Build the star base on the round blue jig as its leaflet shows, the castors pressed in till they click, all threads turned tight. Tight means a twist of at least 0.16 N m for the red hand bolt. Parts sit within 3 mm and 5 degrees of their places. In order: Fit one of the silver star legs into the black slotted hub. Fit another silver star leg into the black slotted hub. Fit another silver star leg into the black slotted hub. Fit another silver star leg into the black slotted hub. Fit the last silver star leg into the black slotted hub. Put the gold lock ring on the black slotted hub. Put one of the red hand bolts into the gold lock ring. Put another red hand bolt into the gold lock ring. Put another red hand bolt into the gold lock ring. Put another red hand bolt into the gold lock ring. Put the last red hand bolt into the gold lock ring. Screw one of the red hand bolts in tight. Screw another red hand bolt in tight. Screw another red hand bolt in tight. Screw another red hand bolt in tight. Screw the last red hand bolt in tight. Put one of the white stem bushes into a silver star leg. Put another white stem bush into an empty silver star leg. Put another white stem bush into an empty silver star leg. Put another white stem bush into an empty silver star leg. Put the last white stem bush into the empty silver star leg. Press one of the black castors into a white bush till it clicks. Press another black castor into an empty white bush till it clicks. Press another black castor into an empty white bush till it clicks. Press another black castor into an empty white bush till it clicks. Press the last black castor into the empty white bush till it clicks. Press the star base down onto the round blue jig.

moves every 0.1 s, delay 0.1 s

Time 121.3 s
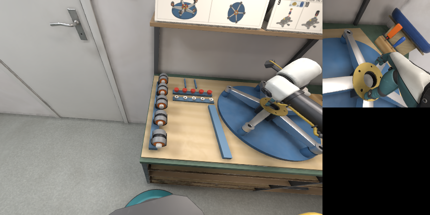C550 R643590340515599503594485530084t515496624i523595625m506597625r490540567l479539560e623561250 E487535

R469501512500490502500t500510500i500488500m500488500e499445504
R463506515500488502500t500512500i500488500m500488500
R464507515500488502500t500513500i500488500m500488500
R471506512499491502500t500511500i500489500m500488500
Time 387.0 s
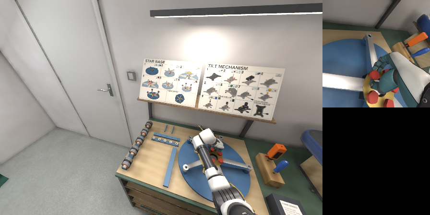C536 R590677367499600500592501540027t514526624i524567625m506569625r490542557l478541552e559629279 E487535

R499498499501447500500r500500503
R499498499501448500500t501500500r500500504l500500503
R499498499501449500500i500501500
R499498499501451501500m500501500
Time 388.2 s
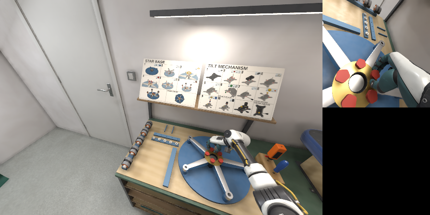C536 R590677367500600500428500570023t515528624i524567625m507567625r490540566l479539560e590615275 E487535

R497497499t502520493i498490497m499491496r500500497l501500497
R498498498500508500500t504534485i498484494m499486493
R499498498500528500500t503534484m499485493r500500497l501500497
R499497498500539500500t504534485i498483495m500485494r500500497
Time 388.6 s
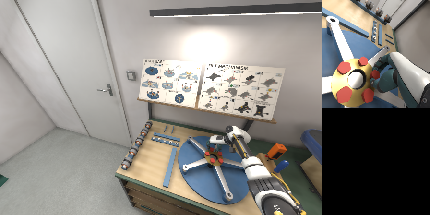C536 R590678367500600500422500563018t515531623i524564625m505564624r490540563l479539557e588613281 E487535

R498497499500542500500t504531487i497484495r500500497l500500498
R498497500500541500500t505528488i497485495m500486494r500500497l500500498
R498498500500542500500t504522492i498488496m500489496r500500497l500501498
R499498500500542500500t504516495i499492498m500492498l500501498
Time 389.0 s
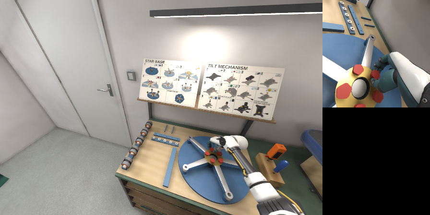C536 R590678367499600499469501595018t514531623i524565625m505565624r490540560l479539554e590619267 E487535

R499498500500543499500t503512496i499494498m500494498r500501498l500501498
R499498500500546499500t502509498i499495499m500496499l500501498
R499498500500549499500t502506499i499496499m500497499
R499498500500551499500t502510498i499495499m500496499r499501499l500501499
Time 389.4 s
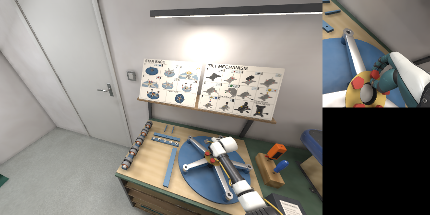C536 R590677367499600499530501595020t515530624i524565625m506565625r491541557l478541552e581627263 E487535

R499498500500552499500t502511497
R499498499500553499500t501513496i499493498m500494498r499501499
R500498500499553499500t501512497r500502499
R500499500499553499500t501510498i499495499m501496499
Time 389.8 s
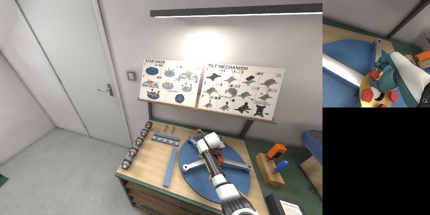C536 R590677367499600500586501551020t515530624i524565625m506564625r490542556l478542551e566631271 E487535

R500498499499552499500t501508498i499496499m501497499
R499498499500548500500
R500498499500544500500t502507498i499497499m500498499
R500498499500533500500t501504499i499499500m500499500
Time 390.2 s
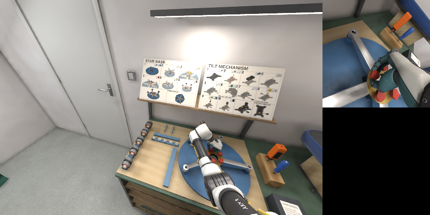C536 R590678367499600500599501483020t514529624i524564625m507564625r490543556l478542551e554623289 E487535

R499498498500517500500t501500500i500500501m500499500
R499498498500496500500t501498500i500502500m500502500
R499499498500476500500t501496500i500504500m500504500
R499499498500463500500t500497500i500503499
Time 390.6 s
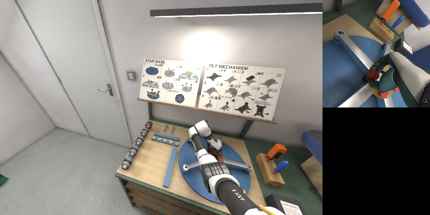C536 R590677367499600500595501469023t515527624i524566626m506565625r490543556l478542551e551617297 E487535

R500498499501456500500
R500498499501451500500r500499501l500500501
R500498499501448500500r500497503l500500503
R499498498501447500500r500498506l500499503
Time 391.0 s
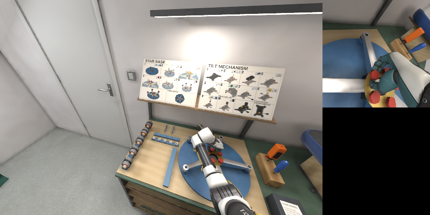C536 R590678367499600500595501531029t514525624i524568625m507569625r490542557l478542552e558628281 E487535

R499498499501447500500r500499506l501498505
R499498499501447500500t501500500i499500500r500500503l500499503
R499498499501448501500r500500502l500500503
R499498499501450501500r500500502l500500502
